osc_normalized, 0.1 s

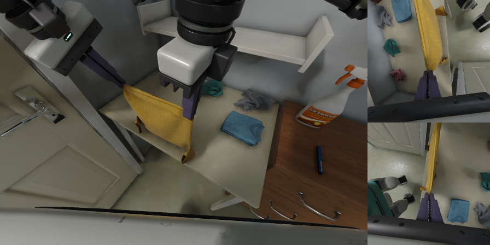R 348 1 1095, 13 7 -99, 87 -48 8, 3. L 461 217 1095, 37 -20 -91, -80 43 -42, 3. Base. Head 3 52. Camera 145 4 1309, 62 3 -78, 5 -100 0

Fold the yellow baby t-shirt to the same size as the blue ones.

[-0.011, -0.009, 0.057, 0.008, -0.013, -0.002, 0.95, -0.013, -0.009, 0.056, -0.010, -0.024, 0.000, 0.95, 0.000, 0.000, 0.000, 0.000, 0.000]
